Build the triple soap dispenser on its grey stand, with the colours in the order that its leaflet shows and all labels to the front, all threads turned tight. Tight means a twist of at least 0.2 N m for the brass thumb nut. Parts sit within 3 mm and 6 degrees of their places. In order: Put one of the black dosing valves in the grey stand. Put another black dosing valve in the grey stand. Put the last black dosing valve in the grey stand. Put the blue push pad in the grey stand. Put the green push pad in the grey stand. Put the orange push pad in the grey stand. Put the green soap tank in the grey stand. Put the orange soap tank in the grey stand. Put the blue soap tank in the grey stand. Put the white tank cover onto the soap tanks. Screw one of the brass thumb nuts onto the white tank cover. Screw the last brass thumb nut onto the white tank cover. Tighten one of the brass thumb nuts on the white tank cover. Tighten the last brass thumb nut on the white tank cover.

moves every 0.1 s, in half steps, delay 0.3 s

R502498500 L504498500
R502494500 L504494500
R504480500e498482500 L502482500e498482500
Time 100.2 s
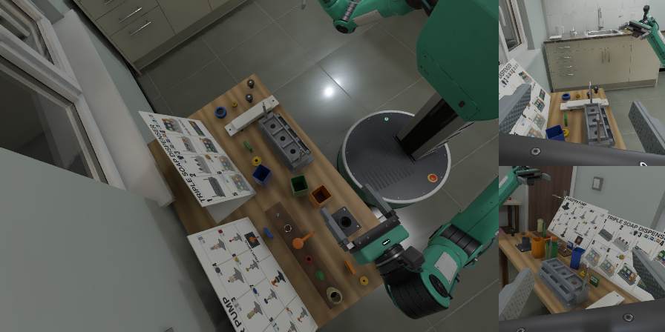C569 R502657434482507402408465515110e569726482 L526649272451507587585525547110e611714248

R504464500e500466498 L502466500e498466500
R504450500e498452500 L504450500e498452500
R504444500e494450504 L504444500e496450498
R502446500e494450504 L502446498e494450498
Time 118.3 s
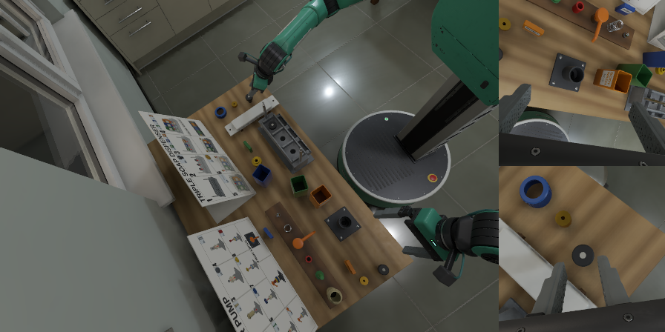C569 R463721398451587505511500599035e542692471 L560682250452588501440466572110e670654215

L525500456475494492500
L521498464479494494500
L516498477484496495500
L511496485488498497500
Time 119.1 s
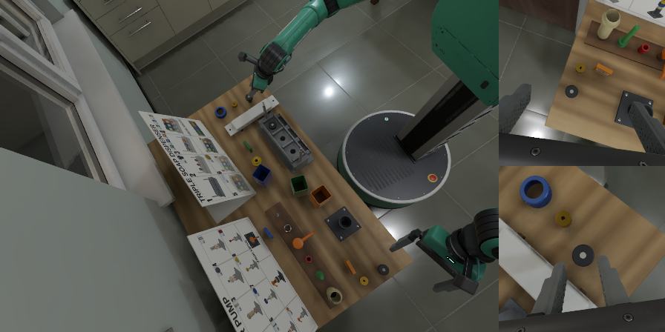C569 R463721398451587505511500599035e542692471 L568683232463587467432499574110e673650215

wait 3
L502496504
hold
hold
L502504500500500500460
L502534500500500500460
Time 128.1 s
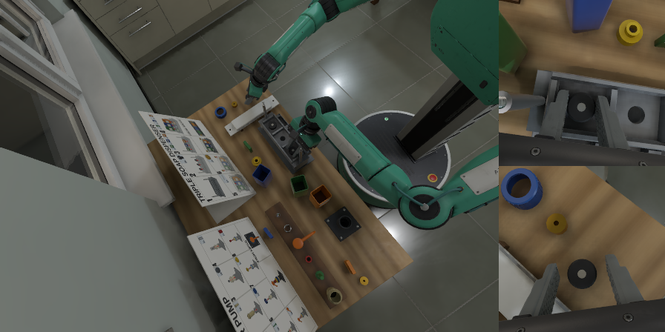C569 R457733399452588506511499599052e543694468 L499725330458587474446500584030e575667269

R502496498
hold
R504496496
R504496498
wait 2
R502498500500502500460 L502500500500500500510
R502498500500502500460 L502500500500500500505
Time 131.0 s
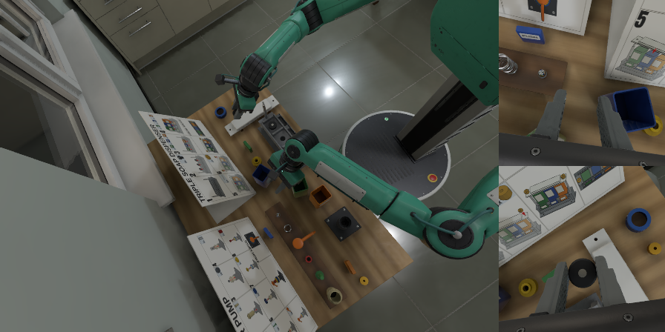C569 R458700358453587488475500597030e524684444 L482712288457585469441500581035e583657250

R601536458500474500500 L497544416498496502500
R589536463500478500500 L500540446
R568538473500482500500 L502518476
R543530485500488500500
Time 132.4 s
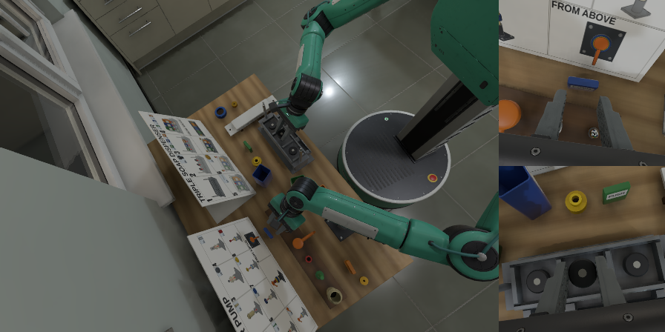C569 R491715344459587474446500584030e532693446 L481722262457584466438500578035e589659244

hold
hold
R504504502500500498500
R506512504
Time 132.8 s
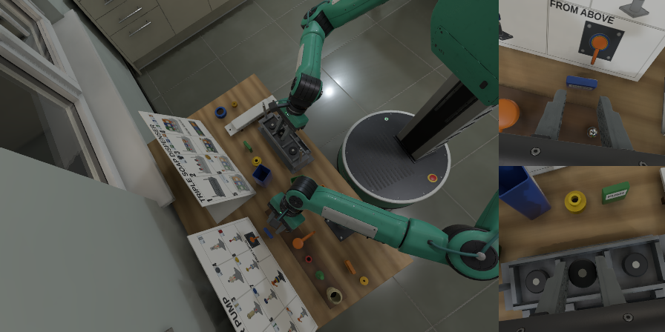C569 R491715344459587474446500584030e532693446 L481722262457584466438500578035e589659244

R504520504
R504524502
R502526500
R502524500
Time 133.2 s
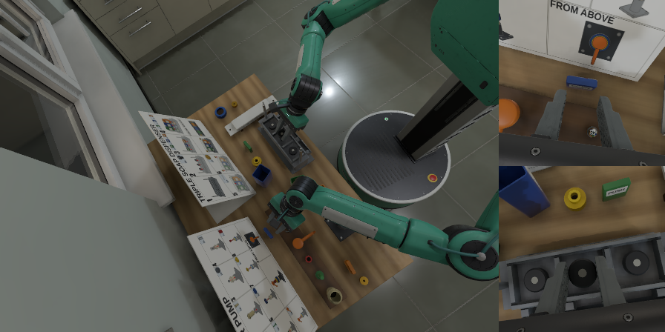C569 R492717344460588474446500584030e533694447 L481722262457584466438500578035e589659244

R502520500
R502516500
R502508500
hold
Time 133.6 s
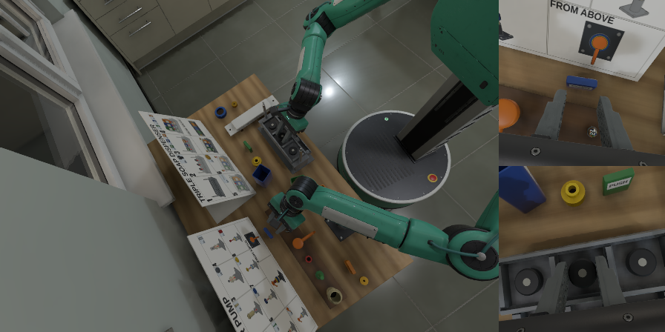C569 R492723344460588474446500584030e534696447 L481722262457584466438500578035e589659244

hold
L491522493500498502529
L483544485
L483550483
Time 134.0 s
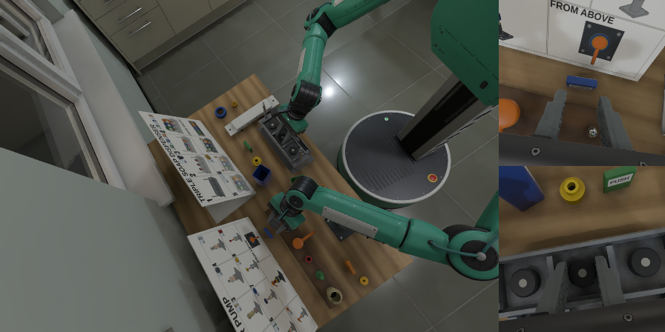C569 R492724344460588474446500584030e535696447 L481722262457584466438500578035e589659244

L485542485
L487532489
L491526491498500500500
L498512496
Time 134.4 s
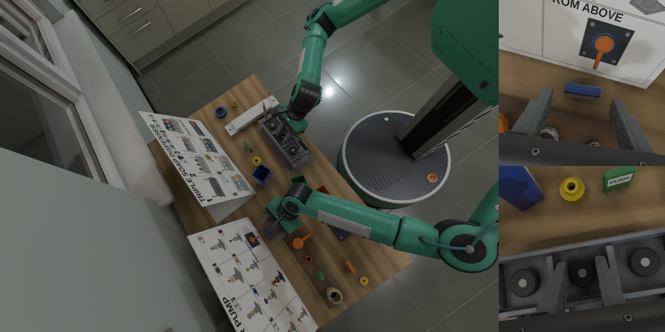C569 R492724344460588474446500584030e535696447 L477731259457584466437499578064e587663249

hold
hold
hold
hold
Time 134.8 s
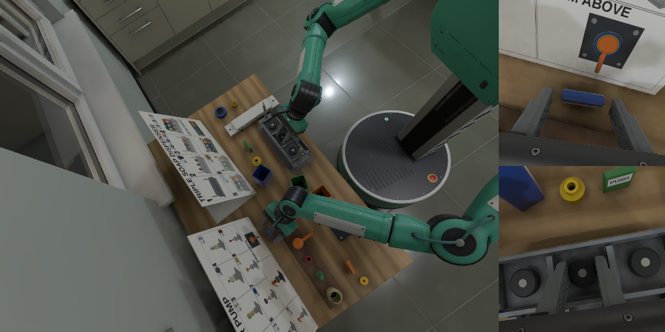C569 R492724344460588474446500584030e535696447 L476735258457583465437500578064e586665251

R502498500500500500510 L502498500500500500460
R502498500500500500505 L502498500500500500460
L502498500500500500460
L502498500500500500460
L502498500500500500490
L502498500500500500490
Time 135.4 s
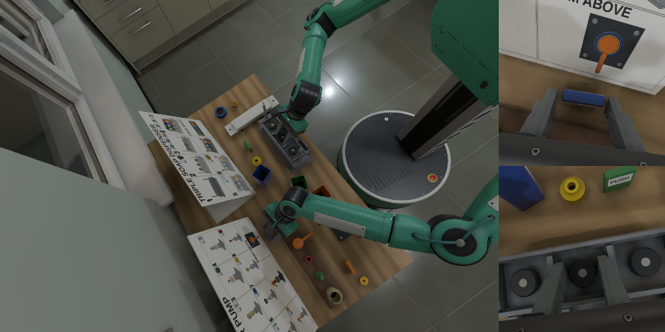C569 R492724344460588474446500584035e535696447 L476735258457583465437500578043e586665251

R505478508500498500500 L503480508500500502490
R507442517 L508452519
R504410530500498500500 L513426537500500500500
R497398540500496500500 L518414555
R486402549500494500500e478462528 L519410565500502500500
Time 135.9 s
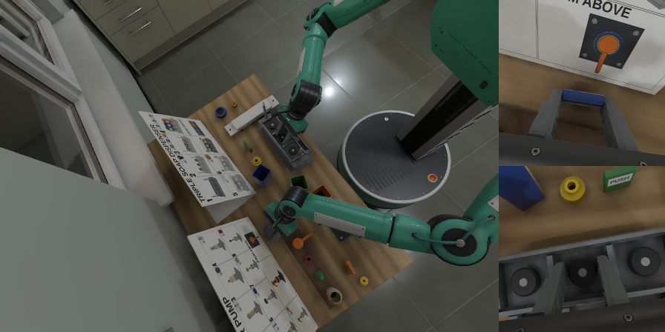C569 R492722345461588473445501583035e533694449 L476733259457583465437500578043e586663249

R479406558500492500500 L519410567
R473416566500490500500 L522412571500502500500
R468432577500488502500 L524418574500502498500e481462508
R465448587498488502500 L525428582500502498500
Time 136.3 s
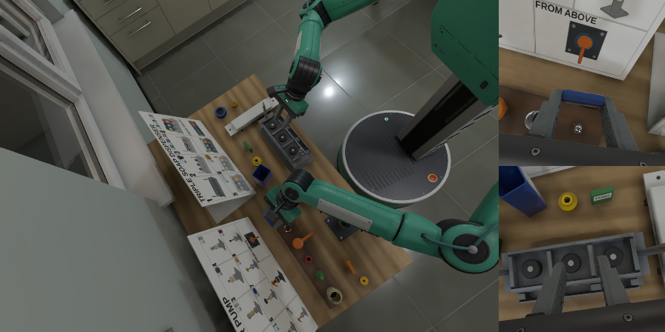C569 R490701354461588472442501582035e529686456 L479715270456583466438499578043e585657247

R463462595498486500500 L527440592500504498500
R462472599500486500500 L530458600
R460476601500486502500 L530474604500502500500
R465490591500486502500 L532488606502502500500
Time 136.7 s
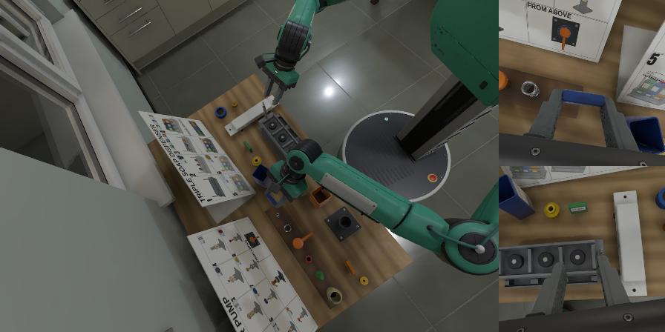C569 R483688371463587468435501576035e531676472 L484699286456583466439500579043e581650249

R468508579500488502500 L533496608502504500500
R480516552500492500500 L532498606500504500500
R492510525 L533500608500504500500
L533498608
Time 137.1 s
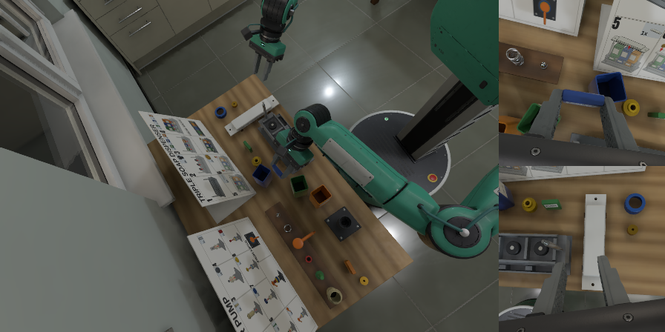C569 R475686391466587464428500569035e538668488 L490694309455583468441500581043e575650258

L533500608500504500500
L532510606500504500500
L530528600e473500568
L524556576502502500500e480500556
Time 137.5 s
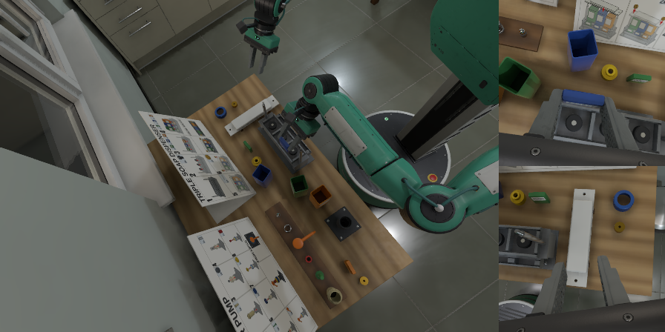C569 R473688396467587463426501567035e540667491 L496694332455583469443500582043e568652271

L513582543e495520535
L509596517
L504584502
L504558500
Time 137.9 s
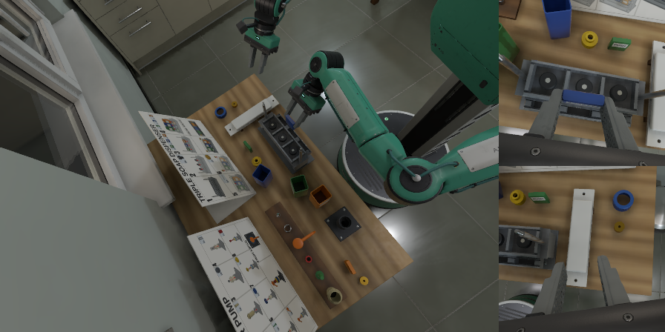C569 R473688396467587463426501567035e540666491 L501703350454583470445500583043e565654283

L502524500
hold
hold
hold
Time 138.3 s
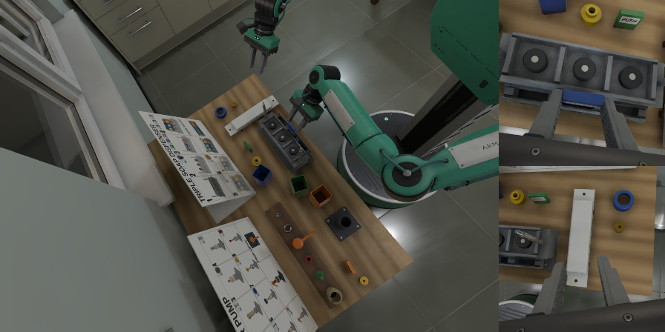C569 R473688396467587463426501567035e540666491 L501719351454584470445500583043e566661285

hold
hold
R504498498 L504498496
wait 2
L502498500
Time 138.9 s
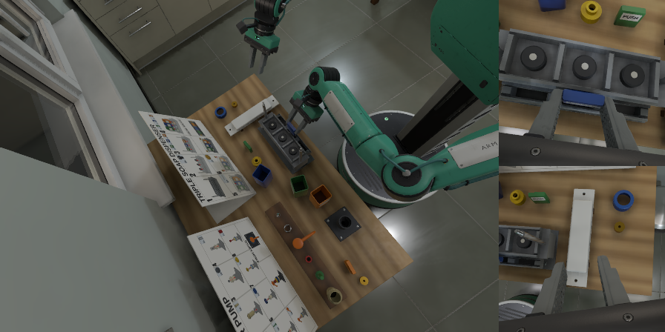C569 R473688396467587463426501567035e540666490 L501719351454584470445499583043e566661284

hold
L502500500
L504508500498502502500
L504520500
L504526500
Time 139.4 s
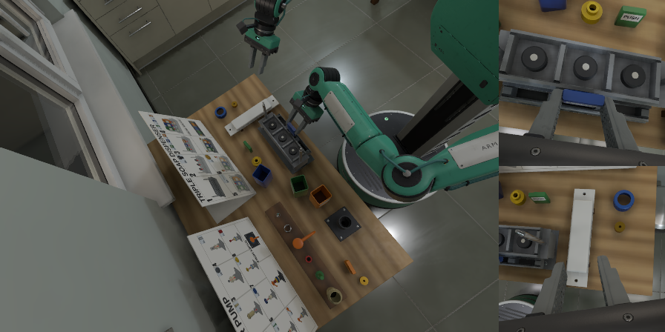C569 R473688395467587463426501567035e540666490 L501719351454584470445499583043e566661284

L504526500
L502524500
L502520500
hold
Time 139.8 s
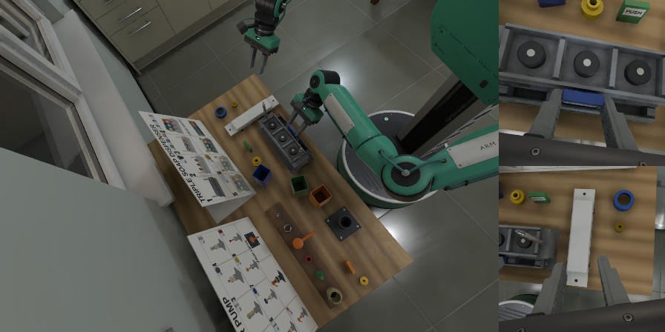C569 R473688395467587463426501567035e540666490 L502724351453583470445500584043e567663285

L504504500500500500500
hold
hold
R502498498500500500529 L502504498500500498512
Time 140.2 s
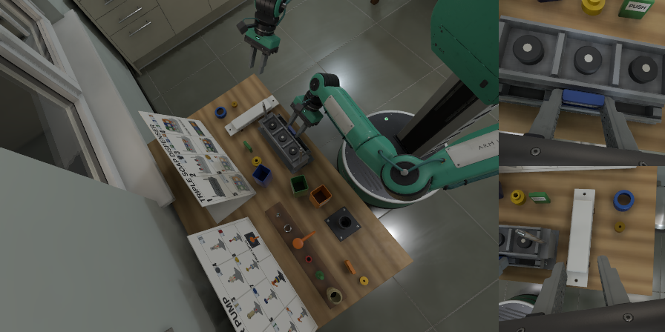C569 R473688395467587463426501567035e540666490 L501726351453583469446500584043e567664286

hold
hold
L504498500
R500498478500502500500 L514478497
R491500442502506498500 L531446491500502502500
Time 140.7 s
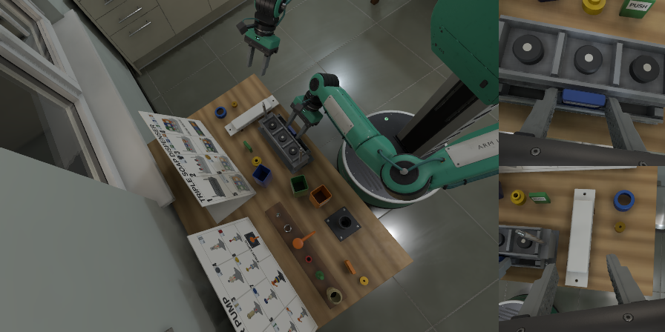C569 R473688395467587463426501567064e540667490 L501727351453583469446501584055e567664286

R483504409506510496500 L548436468
R479506393506510496500 L561454435500502500500
R479512391506510496500 L567478412500502498500
R482520395506510494500 L569488406500504498500
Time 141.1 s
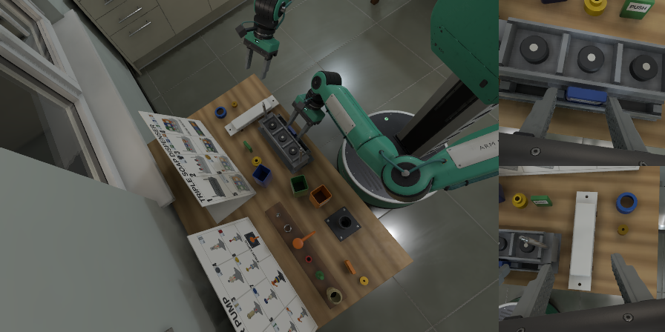C569 R471688388467588465428501569064e533671479 L505720350452582470446500584055e568661280

R482534403506510496500 L569492408e552486400
R483554411506510496500 L569492406502502498500e558482403
R486574421504510498500 L571492404502502498500
R487586433504508498500 L569492404500504498500
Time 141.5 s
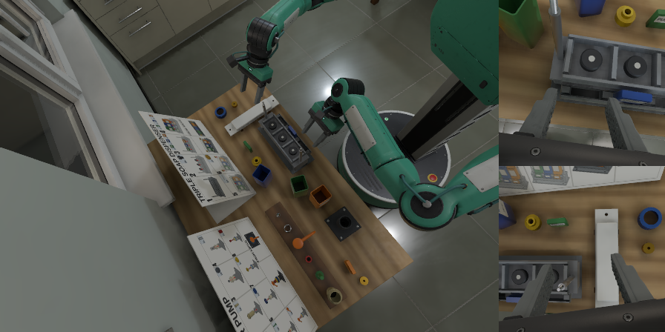C569 R466692366469591471433501574064e523676456 L518716333452583471448500586055e577659260

R492594448 L566494402
R493596462502504500500e514538455 L560494401500504498500e589474413
R496578478 L552496398e596470416
R501538490 L540498395500504498500e600470426
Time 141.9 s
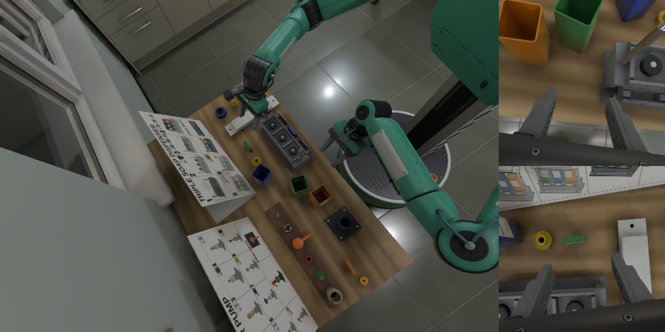C569 R463708349470592476438501579064e522682441 L532714313452584473451500587055e592655240

R502508502500500500500 L531500391e605470433
L521502390500502498500e604468442
R500498502 L515502386500504498500e602468452
L511504387e599472460
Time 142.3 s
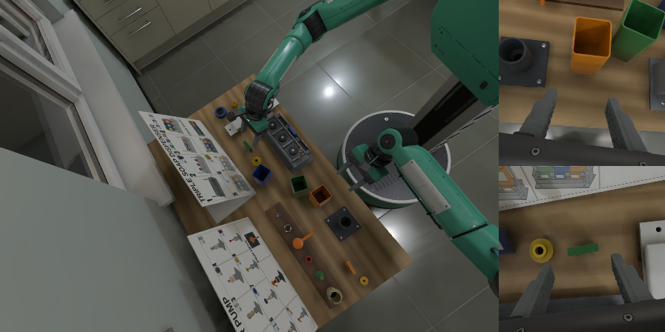C569 R462721345470593477439500579064e524686437 L542714291452584474453500588055e613649223

L511504389502504500500e592476473
L511504387e588474477
L511504387500504498500
L509504389
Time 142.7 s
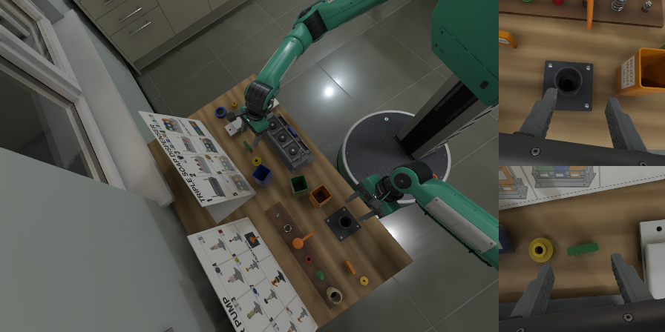C569 R462721345470593477439500579064e524686437 L545715267453585476455500589055e635643214

L508514399500502498500
L507530411500502500500
L505532441500502500500
L504516474
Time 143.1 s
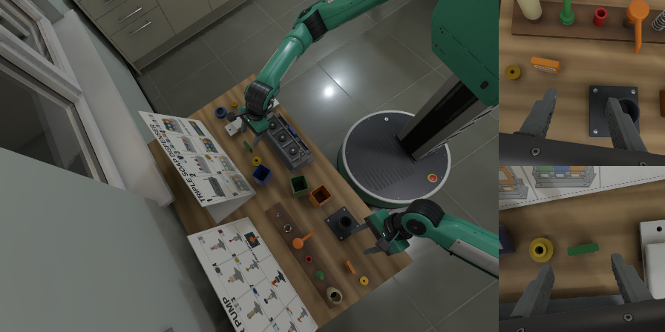C569 R462721345470593477439500579064e524686437 L547716243453585477457500590055e650639212

hold
hold
hold
hold
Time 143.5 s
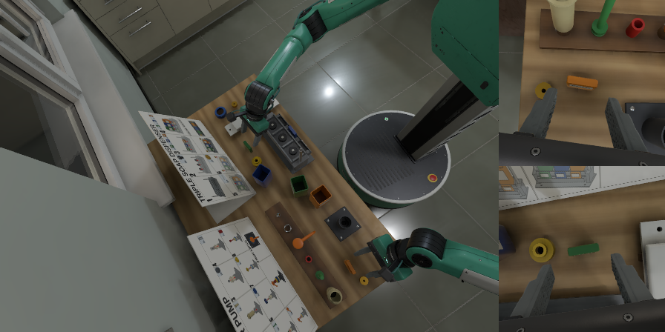C569 R462721345470593477439500579064e524686437 L548721233453586478458500591055e654640212

R500498504 L500498504
L500498506
L500498506
hold
hold
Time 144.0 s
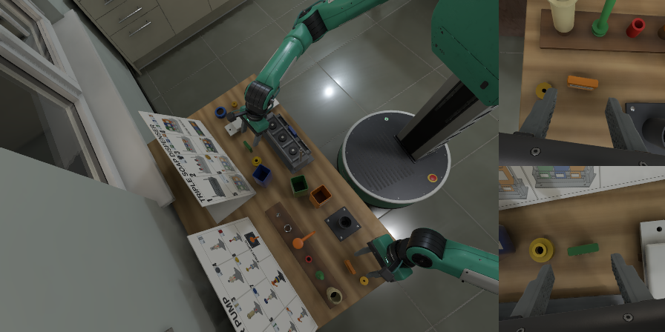C569 R462721345470593477439500579064e524686438 L548721233453586478458500591055e653640212

hold
R496524500
R490548497
R489554493
R489544493
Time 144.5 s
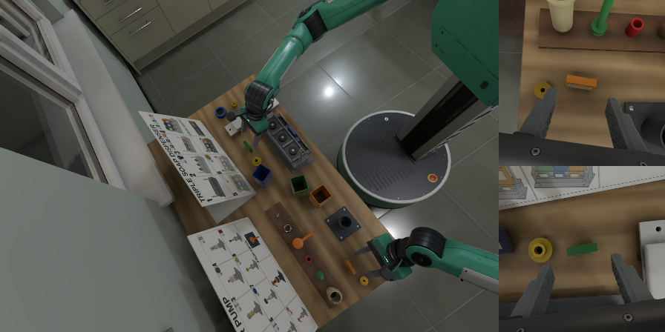C569 R461721345470593477439500579064e524686437 L548721233453586478458500591055e653640212

R492536495
R496526496
R498514498
R500504502
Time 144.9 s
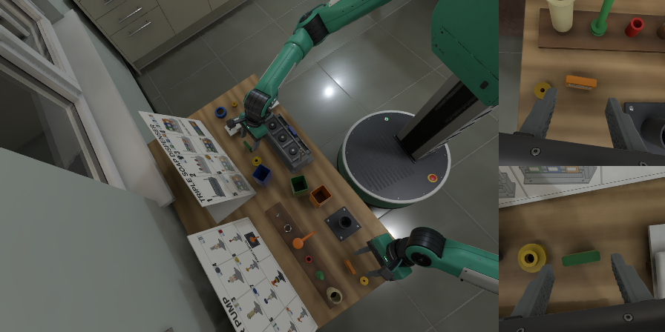C569 R459732343471593477439500579064e526689434 L548721233453586478458500591055e653640212

hold
hold
R500498502500498500460
R500498502500498500460
